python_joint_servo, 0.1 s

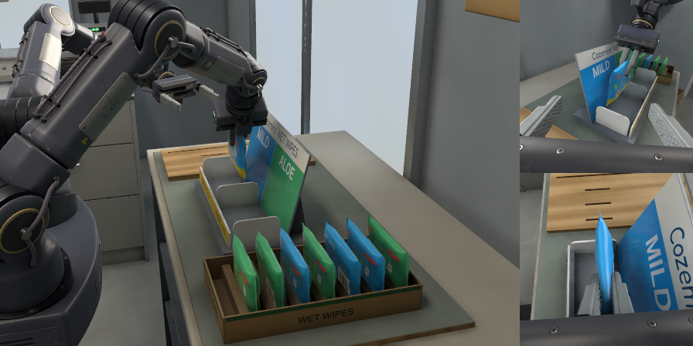R joints -36 59 1 68 16 42 115, 498 242 167, 3 59 -81, 100 0 4, 12. L joints 79 45 40 72 32 88 61, 441 457 203, 46 -87 -19, -88 -47 0, 110. Torso joints 504. Base. Camera 234 -1009 611, 23 90 -38, 97 -25 -2
right.servo_j([-0.634, 1.036, 0.021, 1.195, 0.276, 0.733, 2.006])
right.gripper.move(0.012)
left.servo_j([1.380, 0.785, 0.702, 1.260, 0.559, 1.536, 1.059])
left.gripper.move(0.110)
torso.move(0.504)
base.move(0.000, 0.000, 0.000)

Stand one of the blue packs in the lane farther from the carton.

right.servo_j([-0.600, 1.076, 0.055, 1.236, 0.239, 0.619, 1.971])
right.gripper.move(0.011)
